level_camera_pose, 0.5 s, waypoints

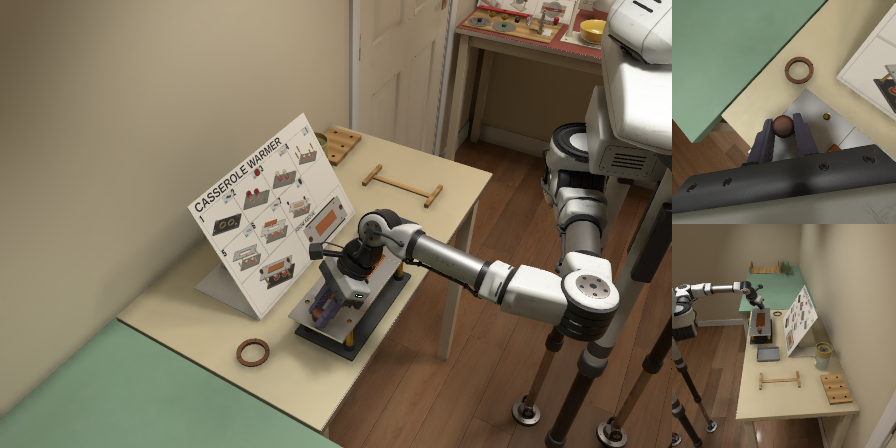R -46 894 745, -52 83 -21, -38 0 92, 26. Base. Camera 1011, -1 66 75, 100 1 0
R488724436448583479462500592026 B500500500

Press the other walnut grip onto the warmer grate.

R488723436449583479462500592055
